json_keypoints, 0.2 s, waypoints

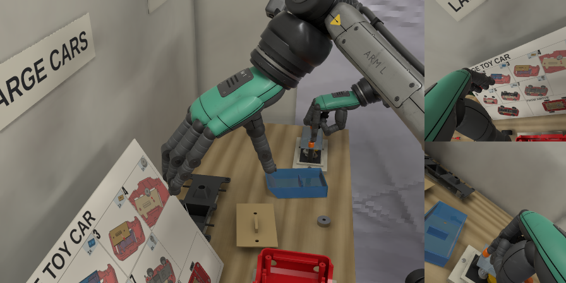R 202 -497 83, 35 0 -94, 91 -25 34, 0, tips 21 44 80, 17 48 125, 6 44 75, -10 40 66, -22 39 59. L 510 -10 339, 0 0 -100, -100 0 0, 96, tips 15 12 123, 21 -106 124, 4 -106 125, -13 -107 122, -28 -104 102. Base. Camera 585 465 654, -12 -86 -50, -99 15 -3
{"right": {"points": [159.9, -496.7, 195.1, 193.2, -494.6, 79.4, 211.3, -499.5, 86.3], "thumb": [20.9, 43.9, 80.3], "index": [17.1, 48.2, 124.6], "middle": [5.7, 43.6, 74.6], "ring": [-10.0, 39.8, 66.4], "little": [-22.1, 38.6, 59.5]}, "left": {"points": [510.0, -10.2, 459.3, 452.2, -10.2, 339.2, 568.2, -10.2, 339.4], "thumb": [15.1, 12.0, 123.1], "index": [21.1, -105.7, 124.2], "middle": [4.0, -106.2, 125.3], "ring": [-12.5, -106.9, 121.6], "little": [-28.1, -104.4, 102.2]}, "base": [0.0, 0.0, 0.000]}

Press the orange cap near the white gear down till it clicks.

{"right": {"points": [159.9, -496.8, 188.7, 193.2, -494.7, 73.0, 211.4, -499.6, 79.9], "thumb": [20.9, 44.0, 80.1], "index": [16.8, 47.3, 124.2], "middle": [5.7, 43.6, 74.5], "ring": [-10.1, 40.1, 66.8], "little": [-22.0, 38.6, 59.4]}, "left": {"points": [509.9, -10.3, 459.2, 452.1, -10.2, 339.2, 568.1, -10.1, 339.3]}}
